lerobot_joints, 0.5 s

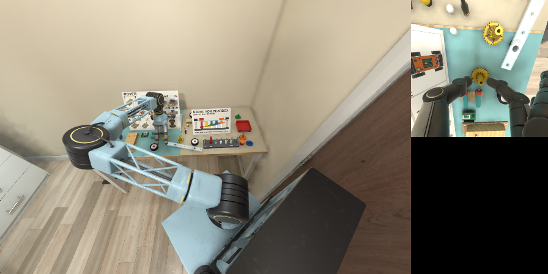R joints -41 73 -76 100 -106 -77 -17, 731 -48 869, -5 2 -100, -80 60 5, 30, tips 0 -28 176, 30 124 157, 0 26 178, -30 125 157. Torso joints 488. Base. Camera 0 155 1635, 50 -41 -77, -63 -78 0
{"j1.pos": -40.9, "j2.pos": 73.1, "j3.pos": -75.8, "j4.pos": 99.6, "j5.pos": -106.4, "j6.pos": -76.5, "j7.pos": -17.3, "grip.pos": 20, "thumb_x.pos": 0.0, "thumb_y.pos": -27.7, "thumb_z.pos": 175.6, "index_x.pos": 30.3, "index_y.pos": 124.4, "index_z.pos": 157.0, "middle_x.pos": 0.0, "middle_y.pos": 25.5, "middle_z.pos": 178.2, "ring_x.pos": -30.3, "ring_y.pos": 124.8, "ring_z.pos": 156.7, "t1.pos": 488.2, "forward.pos": 0.0, "left.pos": 0.0, "turn_left.pos": 0.0}

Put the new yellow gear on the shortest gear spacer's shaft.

{"j1.pos": -41.5, "j2.pos": 74.8, "j3.pos": -74.5, "j4.pos": 99.3, "j5.pos": -104.4, "j6.pos": -75.5, "j7.pos": -16.6, "grip.pos": 20, "thumb_x.pos": 0.0, "thumb_y.pos": -27.5, "thumb_z.pos": 175.7, "index_x.pos": 30.3, "index_y.pos": 124.0, "index_z.pos": 157.4, "middle_x.pos": 0.0, "middle_y.pos": 25.5, "middle_z.pos": 178.1, "ring_x.pos": -30.3, "ring_y.pos": 125.4, "ring_z.pos": 156.2, "t1.pos": 488.2, "forward.pos": 0.0, "left.pos": 0.0, "turn_left.pos": 0.0}
